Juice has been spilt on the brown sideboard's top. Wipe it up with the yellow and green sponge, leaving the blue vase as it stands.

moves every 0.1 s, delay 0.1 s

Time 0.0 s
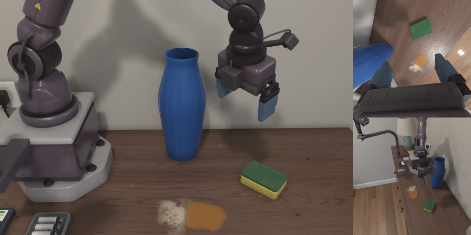C533 R531578383513598517562506422094e462494393

hold
R501500501
R505502502501501498500
R511506505503503495500
R517509507504505492500
R523511508505507489500
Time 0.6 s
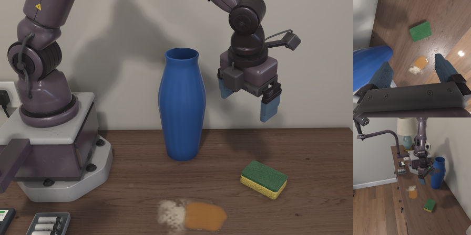C533 R535579384518596519560505420094e464495393

R528513508506510487500
R532515507506514485500
R534516503506518484500
R533517497505522485500
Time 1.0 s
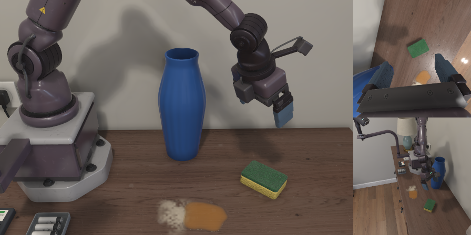C533 R547585388540589522546501411094e469499390

R529519491504525486500
R523522484503528489500e515515490
R515526478501531492500e515516491
R507528478500532496500e514517490
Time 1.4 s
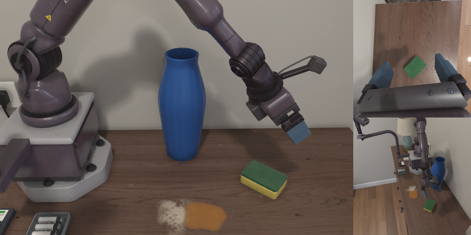C533 R559594383561579507510501401094e475505386

R501527491502531499500e512516490
R496524505504529502500e511515492
R490522512505527504500e510514493
R484522513504524507500e509513494
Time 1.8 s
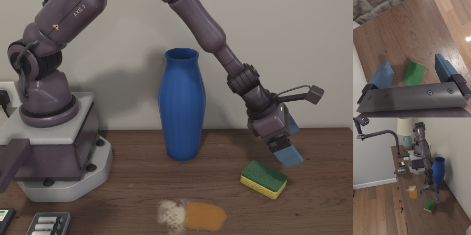C533 R558605381559579483466505406094e480512382

R480520513504520510500e508512494
R480517513503516511500e506511495
R481513511503513510500e505509496
R485509509502510507500e503506497
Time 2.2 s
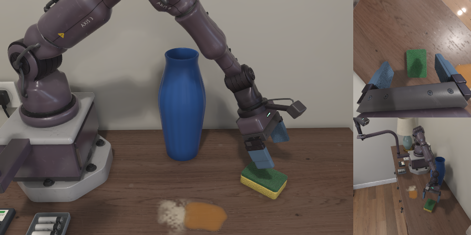C533 R550613386541587473441502420094e483517380

R490506506501506505500
hold
hold
R500500500
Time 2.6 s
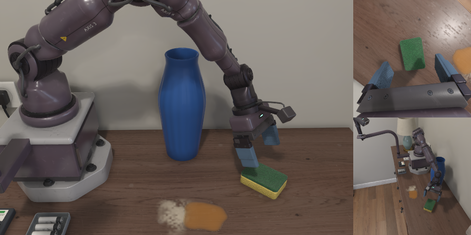C533 R547615388533590471434500424094e483518380

hold
hold
R502507499
R505518498
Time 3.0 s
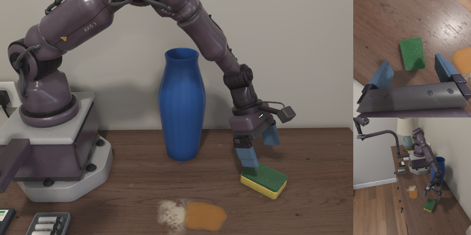C533 R547616388533590471435500424094e484518380

R507528496
R507532495500499500500
R507529496
R505523496
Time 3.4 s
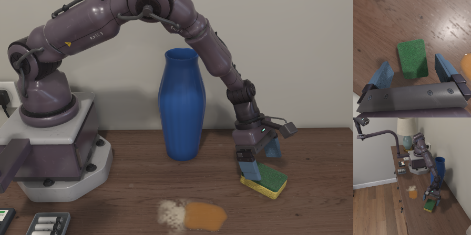C533 R549627387533590471435499424094e489528380

R503513498
R501505499
hold
R500500500500500500460
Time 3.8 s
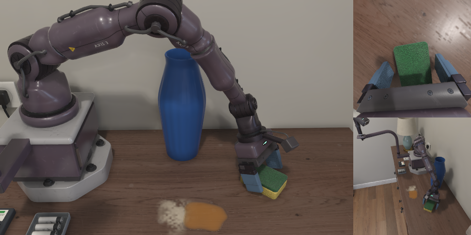C533 R551632386533590471435500424094e490531380

R500499500500500500460
R500499500500500500460
R500500500500500500477
hold
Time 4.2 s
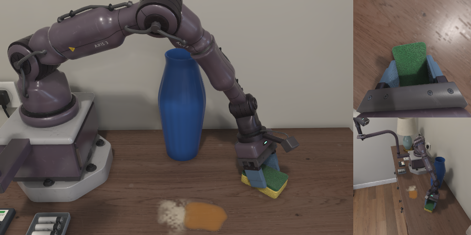C533 R551632386533590471435500424048e490531380

R499501500500500500496
hold
hold
hold
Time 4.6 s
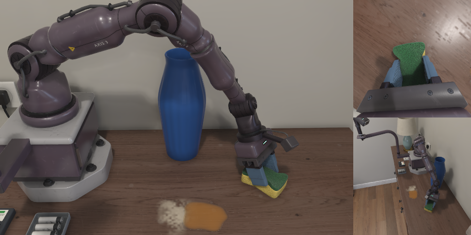C533 R550632386534590471435500424046e490530380

hold
R497491498500499500496
R491480495500498500509
R484476490501496500500
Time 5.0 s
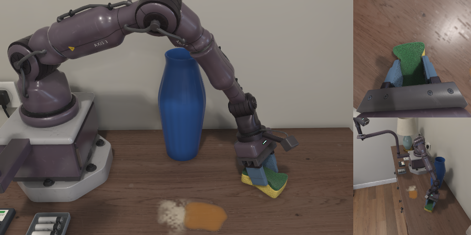C533 R550629385534590472436500423046e488526379

R486486492501496500500
hold
R500500500
hold
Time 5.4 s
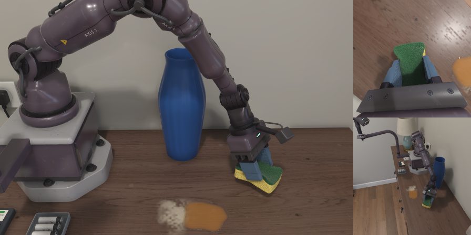C533 R545624383535590474439501421047e485522378

R500500500
hold
R494496497500498500500
R487490492500496500500
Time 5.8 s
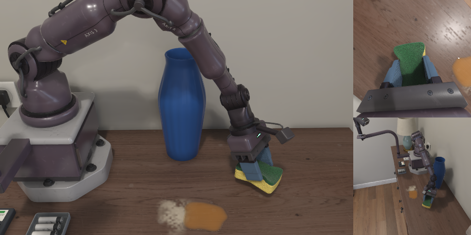C533 R545624383535590474439501420047e484521377

R475490484499494500500
R463496478499491500500
R460503477500490500500
R464508479500491501500
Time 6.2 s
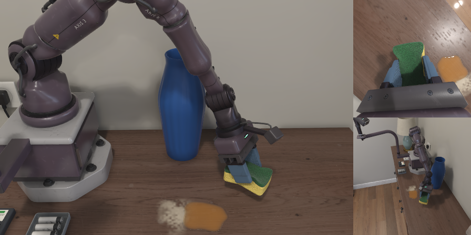C533 R533621375538590477448500414047e477513373

R472516484500492501500
R479523489500493500500
R486524493500496500500
R492521496500498500500
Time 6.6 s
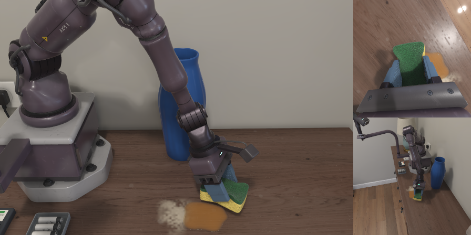C533 R522629369540590481458500409047e474519361

R497514497
R499506499
R499503499500500500497
hold
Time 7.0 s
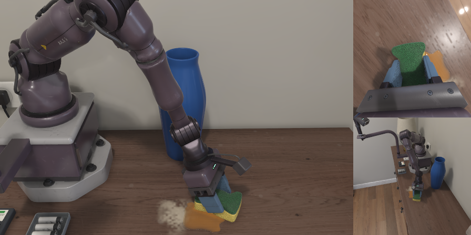C533 R521633368540590482459500409047e474522359

hold
hold
hold
hold
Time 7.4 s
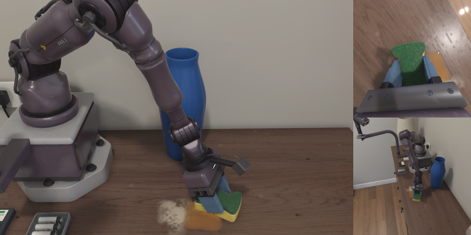C533 R520633368541589482460500409047e474522359

R495502491
R491502481
R488502474500501501500
R487502472
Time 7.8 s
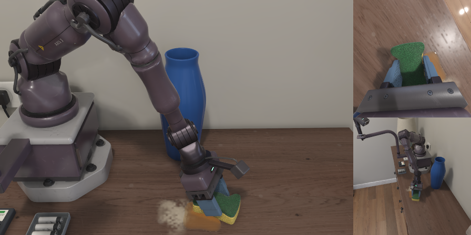C533 R518633364541590482460501409047e470521355

R487502471
R485502472
R481502481
R477502493e488498493
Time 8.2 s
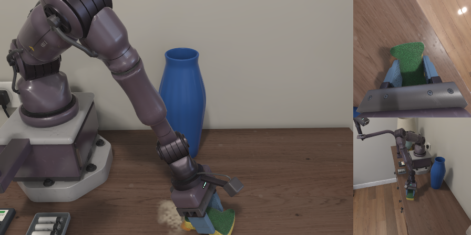C533 R513633353541590483459501409047e463521349

R478502505e496496500
R482502514e503496505
R493502522e511499509
R504502527
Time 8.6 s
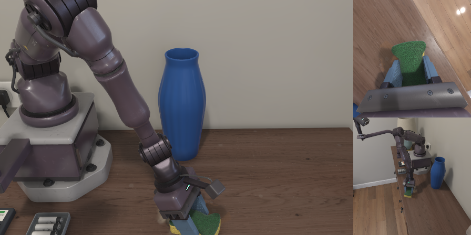C533 R505633356541589482459500409047e463519350

R510502530
R513502530
R515502526
R518502520
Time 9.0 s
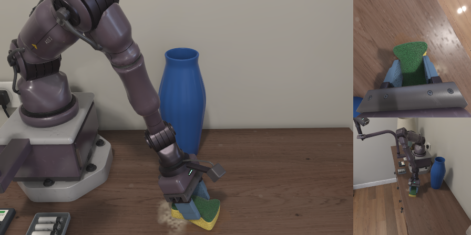C533 R509633367540590481459500409047e471520357

R522501508
R524501495
R516502484
R505502477
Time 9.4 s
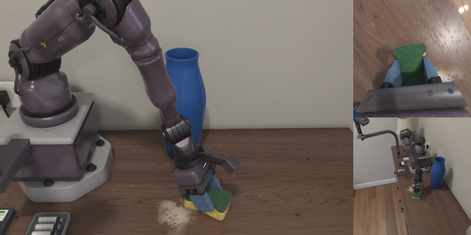C533 R518633368540590482459500409047e474520360

R495501472
R490501471
R487502471
R486502473
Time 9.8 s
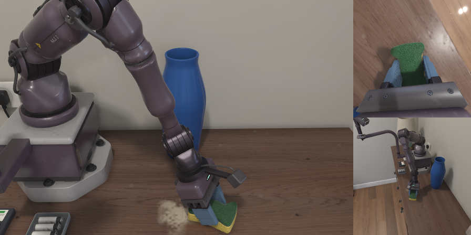C533 R516633359540590482459500409047e470520356

R481502483
R477502495e488498492
R478502507e496497499
R483502515e501498503
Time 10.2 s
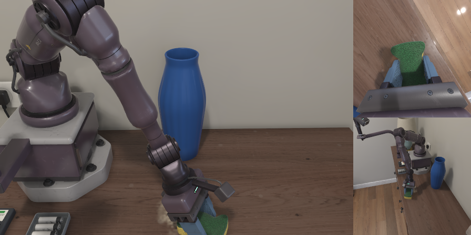C533 R508633352541590482459500409047e463519350

R494502523
R505502528
R511502530e517504511
R513502529
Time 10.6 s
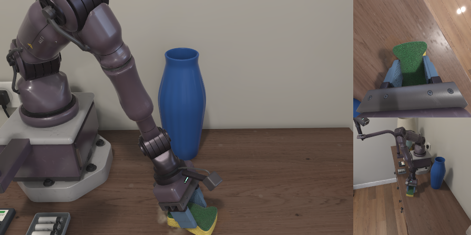C533 R507633361540590481459500409047e468519354

R512502527
R510502524
R506502515
hold
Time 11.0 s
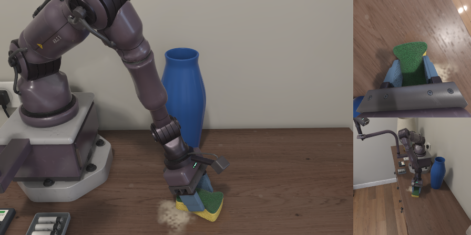C533 R511633371540590481459499409047e473520359

hold
hold
R503492504
R507481505501501500500
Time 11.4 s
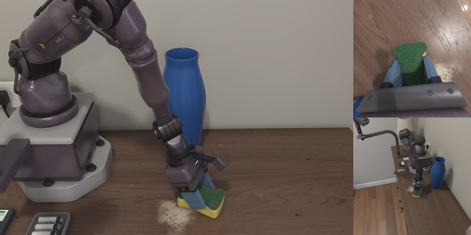C533 R511633371540590481458499409047e473519360

R516474506500503500500
R525473508500506500500
R536480512500508500500
R543489515500509500500
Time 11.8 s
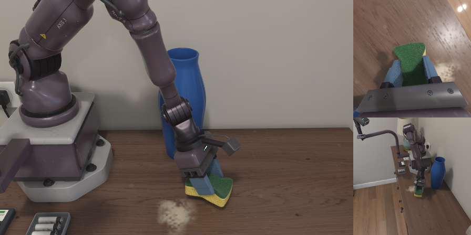C533 R518624374539590480454500411046e473511368

R546496516500509500500
R545500516500509500500
R539504514500508500500
R533508512500507500500
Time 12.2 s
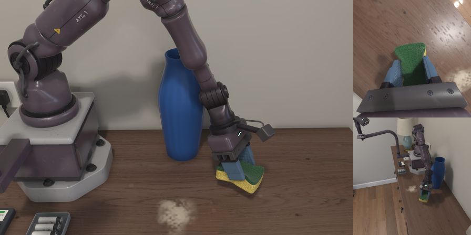C533 R539621382536590474442500418046e483516383

R527515509500506500500
R521521507500505500500
R513522504
R507518502500501499500
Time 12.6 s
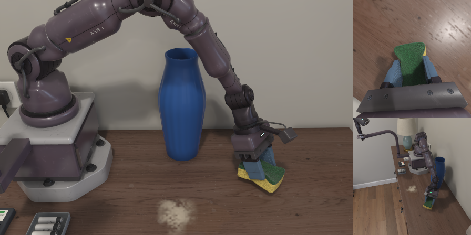C533 R549628386533590472436500424046e490527384

R503510501
hold
hold
R500501500500500500540
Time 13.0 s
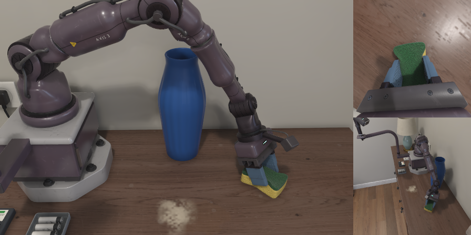C533 R551632386534590471435500424046e491529385

R500501500500500500540
R500501500500500500540
R500501500500500500540
R500501500501500500540
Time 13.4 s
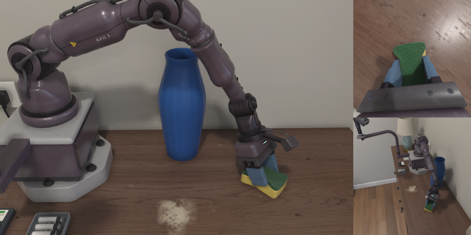C533 R550632386534590471435500424046e491529385

R500501500501500500540
R500500499500500500535
hold
R500498500
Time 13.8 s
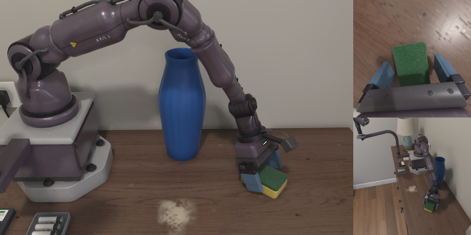C533 R550632386533590472435500424094e491529385

R499491502
R497483503
R494473504
R492465506
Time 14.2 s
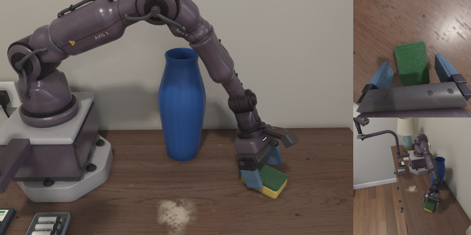C533 R549627387534590472435500424094e488523385

R491462508
R491464508
R493470506
R495478505
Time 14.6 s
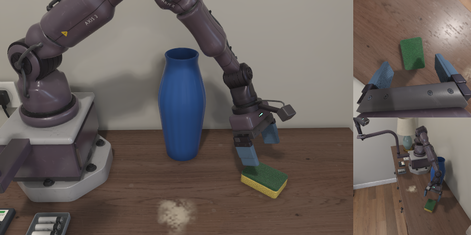C533 R546611390534590472435500424094e481512385

R497489503
R499497500
hold
hold
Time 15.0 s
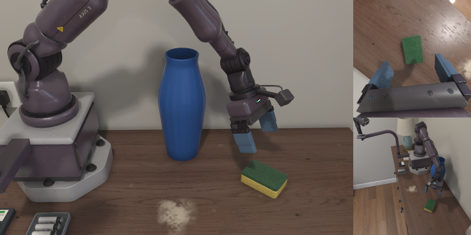C533 R545607391533590472435500424094e479510385

hold
hold
hold
hold
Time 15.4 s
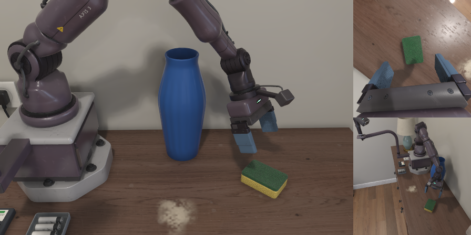C533 R545607391533590472435500424094e479510385

hold
hold
hold
hold
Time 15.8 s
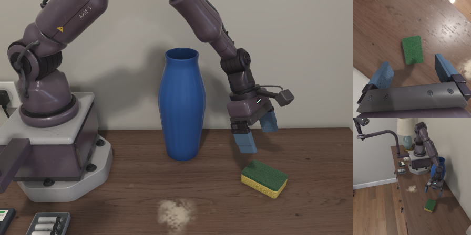C533 R545607391533590472435500424094e479510385

hold
hold
hold
hold
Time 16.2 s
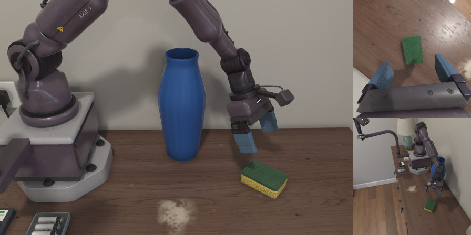C533 R545607391533590472435500424094e479510385

hold
hold
hold
hold
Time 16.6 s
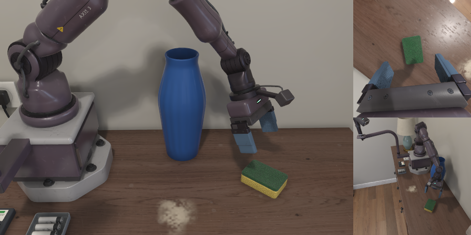C533 R545607391533590472435500424094e479510385

done
